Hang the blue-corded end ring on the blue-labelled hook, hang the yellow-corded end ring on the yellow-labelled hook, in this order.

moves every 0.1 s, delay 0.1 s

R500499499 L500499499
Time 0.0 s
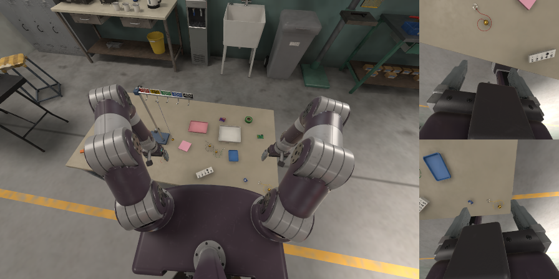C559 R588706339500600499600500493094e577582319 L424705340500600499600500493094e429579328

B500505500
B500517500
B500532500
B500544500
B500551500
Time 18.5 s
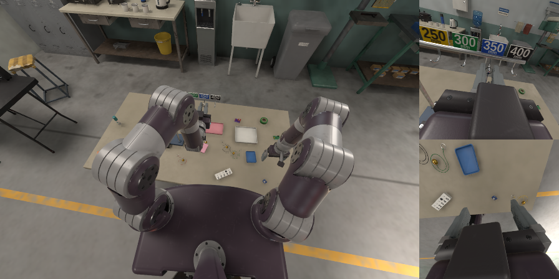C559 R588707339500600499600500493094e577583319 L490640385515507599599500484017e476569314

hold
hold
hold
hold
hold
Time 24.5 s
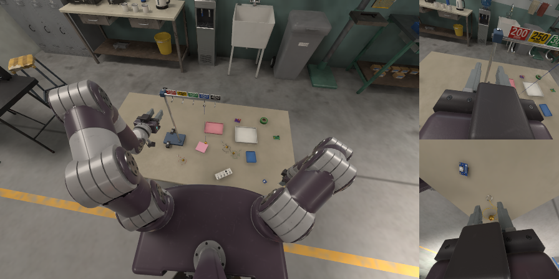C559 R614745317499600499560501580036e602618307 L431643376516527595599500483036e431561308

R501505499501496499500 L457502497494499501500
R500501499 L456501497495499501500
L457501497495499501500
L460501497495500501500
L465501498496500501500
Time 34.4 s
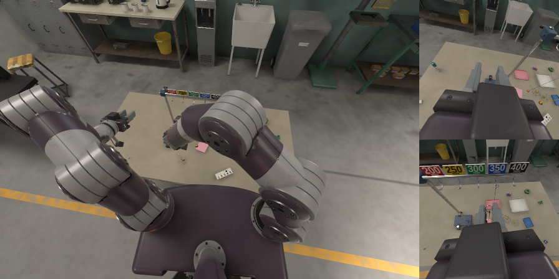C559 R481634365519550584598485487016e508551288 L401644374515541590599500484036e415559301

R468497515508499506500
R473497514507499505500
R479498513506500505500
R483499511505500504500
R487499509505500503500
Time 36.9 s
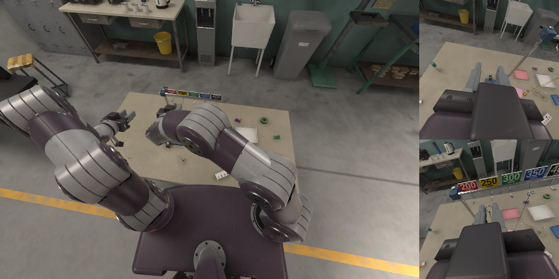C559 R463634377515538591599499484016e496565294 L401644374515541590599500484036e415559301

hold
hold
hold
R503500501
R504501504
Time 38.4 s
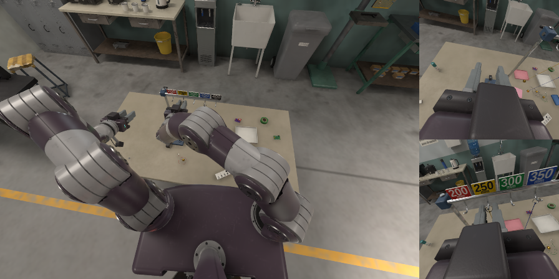C559 R467639387516521596599500483016e495574301 L401644374515541590599500484036e415559301

R502502503514500498500
R501501501510500499500
R501499499506500499500
hold
hold
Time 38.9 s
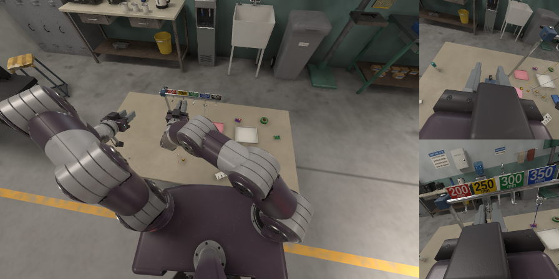C559 R467640389517501599599500483016e492585303 L401644374515541590599500484036e416559301

hold
hold
hold
hold
hold
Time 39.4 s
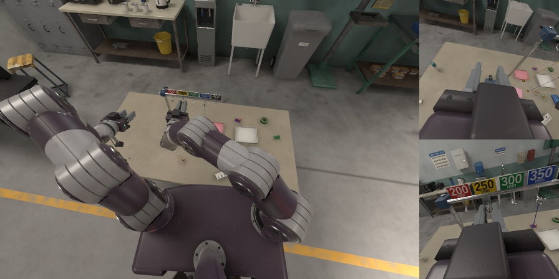C559 R467640389517501599599500483016e492585304 L401644374515541590599500484036e415559301

hold
hold
hold
hold
hold
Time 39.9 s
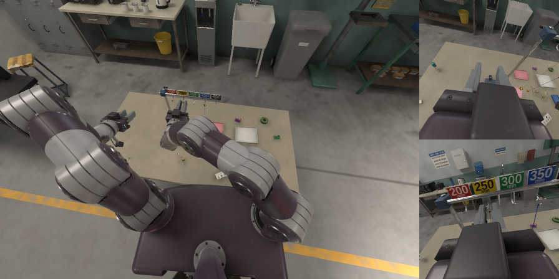C559 R467640389517501599599500483016e492585304 L401644374515541590599500484036e415559301

hold
hold
hold
hold
hold
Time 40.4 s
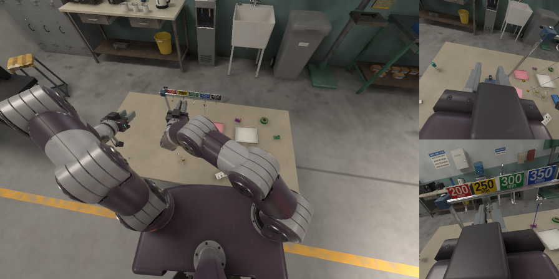C559 R467640389517501599599500483016e492585304 L401644374515541590599500484036e415559301

hold
hold
hold
hold
hold
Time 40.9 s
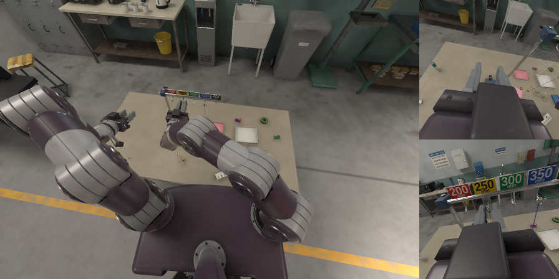C559 R467640389517501599599500483016e492585304 L401644374515541590599500484036e415559301

hold
hold
hold
hold
hold
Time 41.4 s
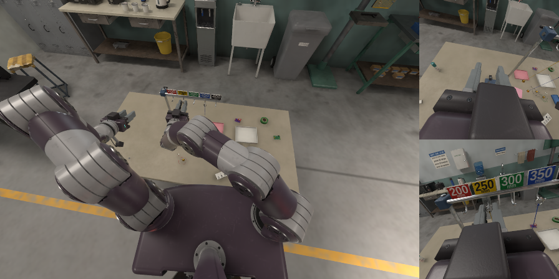C559 R467640389517501599599500483016e492585304 L401644374515541590599500484036e415559301

hold
hold
hold
R501500499501500500500
R501500499502499500519
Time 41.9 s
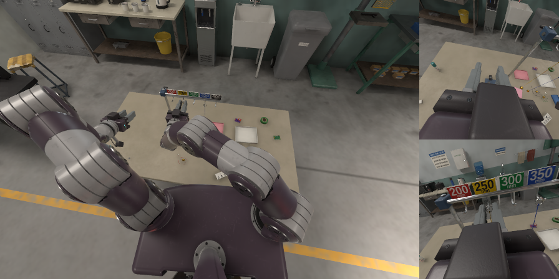C559 R467640389517501599599500483016e492585304 L401644374515541590599500484036e415559301

R501500498502499500500
R502501498502500500500
hold
hold
R501499495
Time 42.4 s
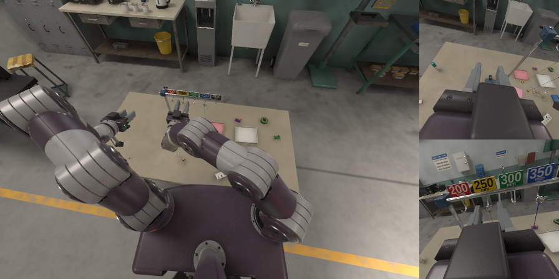C559 R467641388516498599599500484035e491587304 L401644374515541590599500484036e415559301

R500499491
R499499485499500500500
R498501479497500500500
R497504475492500501500
R497507474486500502500
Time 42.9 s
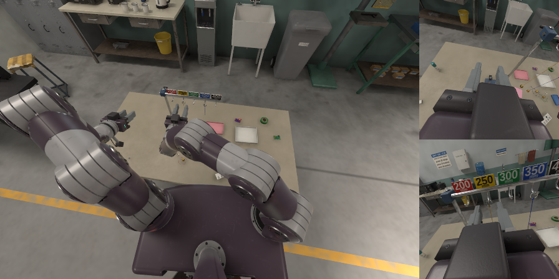C559 R466641382516500599599500484035e490585300 L401644374515541590599500484036e415559301

R497508473483500503500
R497509472482500503500
R497510472482501503500
R496509473482501503500
R497507478485500503500
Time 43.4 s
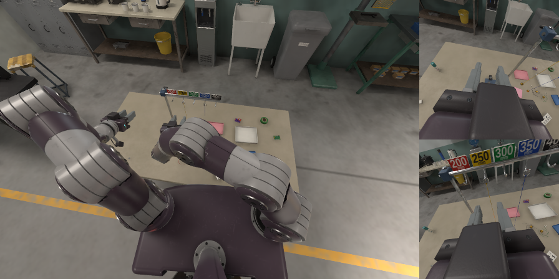C559 R464647367515533593599500484035e491573292 L401644374515540590599500484036e415559301

R499504484490500502500
R500502491494500501500
hold
hold
R501499499
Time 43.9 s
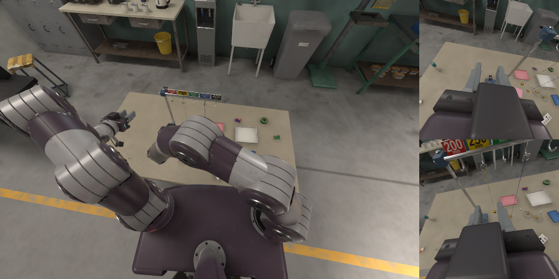C559 R463648361514545588599500484035e493567289 L401644374515540590599500484036e415559301

hold
hold
hold
hold
hold
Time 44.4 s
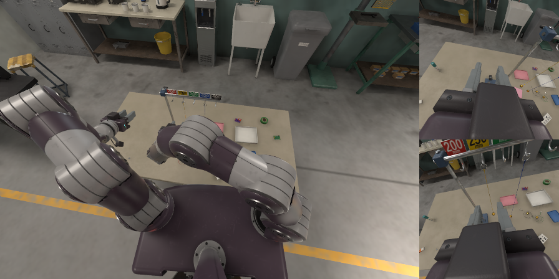C559 R463648361514546588599500484035e493567289 L401644374515540590599500484036e415559301

hold
hold
hold
hold
hold
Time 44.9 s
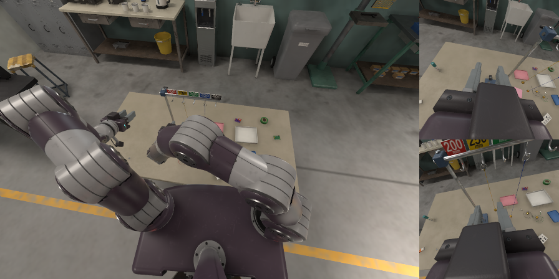C559 R463648361514545588599500484035e493567289 L401644374515541590599500484036e415559301

hold
hold
hold
hold
hold
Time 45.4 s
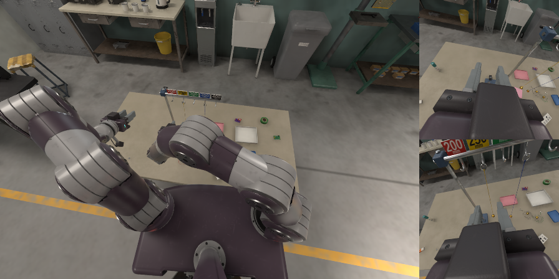C559 R463648361514545588599500484035e493567289 L401644374515541590599500484036e415559301

done
